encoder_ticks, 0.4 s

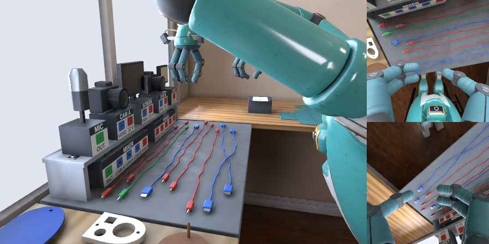R joints 148 84 -88 114 121 -100 -5, 421 -222 240, 1 -3 -100, 38 92 -3, 41, tips 0 -35 134, 12 24 131, -12 24 131. L joints 145 54 -84 87 -61 99 -24, 498 67 253, 0 0 -100, 0 -100 0, 42, tips 0 35 135, 12 -23 131, -12 -23 131. Torso joints 359. Base. Camera 138 698 346, 50 -83 -27, -86 -51 -1
3735,2998,1045,3345,3423,915,1993,41,0,-35,134,12,24,131,-12,24,131,3695,2657,1097,3038,1350,3173,1780,42,0,35,135,12,-23,131,-12,-23,131,359,0,0,2048

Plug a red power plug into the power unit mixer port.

3677,2991,1019,3275,3330,902,2316,26,0,-24,129,12,19,131,-12,19,131,3694,2657,1097,3039,1350,3172,1780,26,0,24,130,12,-18,131,-12,-18,131,359,0,0,2048
